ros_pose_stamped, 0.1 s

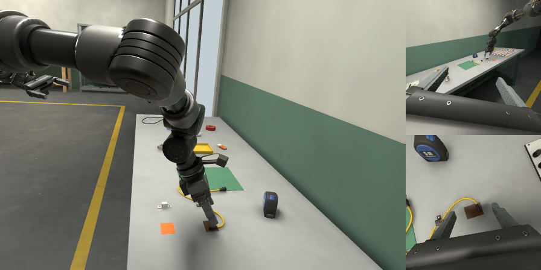R 344 -681 53, 23 -40 -89, -87 -50 -1, 82. L 529 120 255, -1 -100 -7, -94 3 -35, 110. Camera -288 -905 468, 88 37 -29, 41 -91 9
right_pose: {position: {x: 0.3442, y: -0.6811, z: 0.0528}, orientation: {x: 0.840, y: -0.489, z: 0.205, w: 0.116}}
right_gripper: {position: 0.0820}
left_pose: {position: {x: 0.5294, y: 0.1200, z: 0.2549}, orientation: {x: 0.415, y: -0.602, z: 0.558, w: 0.392}}
left_gripper: {position: 0.1100}

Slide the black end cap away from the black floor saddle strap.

right_pose: {position: {x: 0.3361, y: -0.6677, z: 0.0872}, orientation: {x: 0.840, y: -0.469, z: 0.240, w: 0.131}}
right_gripper: {position: 0.0882}
left_pose: {position: {x: 0.5292, y: 0.1202, z: 0.2549}, orientation: {x: 0.415, y: -0.602, z: 0.558, w: 0.392}}
